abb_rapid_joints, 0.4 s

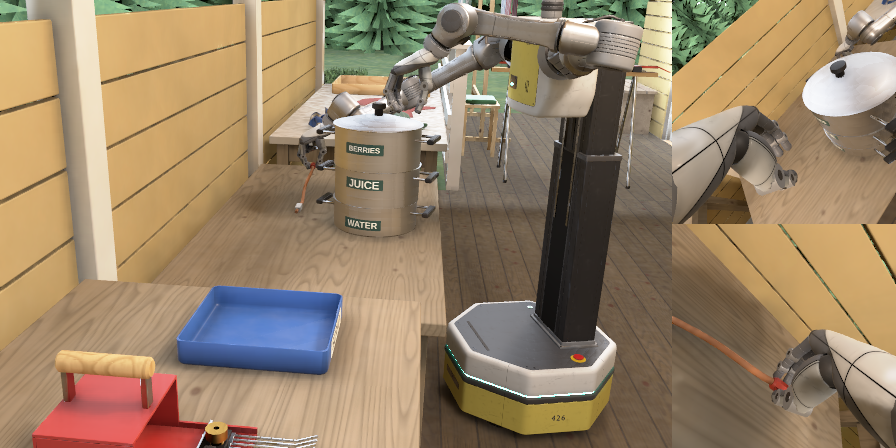R joints 46 38 -58 85 21 -77 67, 740 -253 86, -4 -17 -98, 97 -24 0, 14, tips 16 33 134, 27 63 136, 7 64 135, -11 46 60. L joints 42 93 -29 115 100 -59 1, 582 420 390, 0 0 -100, -82 57 0, 30, tips 15 -28 134, 25 -74 135, 6 -73 136, -11 -74 131. Torso joints 727. Base. Camera 1006 2088 660, -14 -94 -32, -99 14 2
T_ROB_R: MoveAbsJ [46.4,37.7,-57.9,85.1,21.1,-77.2,67.1], vmax, fine, tool0;
T_ROB_R: g_MoveTo 13.7;
T_ROB_R: Set_thumb [15.7,33.1,133.9];
T_ROB_R: Set_index [26.6,62.5,136.0];
T_ROB_R: Set_middle [6.9,63.6,135.1];
T_ROB_R: Set_ring [-10.9,46.2,60.1];
T_ROB_L: MoveAbsJ [41.6,93.5,-29.0,115.4,99.9,-59.4,1.2], vmax, fine, tool0;
T_ROB_L: g_MoveTo 29.8;
T_ROB_L: Set_thumb [14.8,-27.8,134.3];
T_ROB_L: Set_index [24.9,-74.3,135.1];
T_ROB_L: Set_middle [6.2,-73.4,135.5];
T_ROB_L: Set_ring [-11.3,-74.5,131.1];
Set_torso [726.9];
Set_base [0.0,0.0,0.0];

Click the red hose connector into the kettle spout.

T_ROB_R: MoveAbsJ [44.7,45.6,-58.7,89.8,27.4,-62.0,50.0], vmax, fine, tool0;
T_ROB_R: g_MoveTo 0.1;
T_ROB_R: Set_thumb [17.7,59.7,124.4];
T_ROB_R: Set_index [23.1,48.7,130.5];
T_ROB_R: Set_middle [5.9,52.1,129.5];
T_ROB_R: Set_ring [-10.9,46.1,60.3];
T_ROB_L: MoveAbsJ [36.1,85.4,-32.0,113.4,91.9,-48.5,8.4], vmax, fine, tool0;
T_ROB_L: g_MoveTo 15.1;
T_ROB_L: Set_thumb [16.4,-35.5,134.2];
T_ROB_L: Set_index [24.9,-67.3,135.1];
T_ROB_L: Set_middle [6.1,-64.6,135.5];
T_ROB_L: Set_ring [-11.3,-65.6,131.1];
Set_base [0.1,-0.2,0.0];
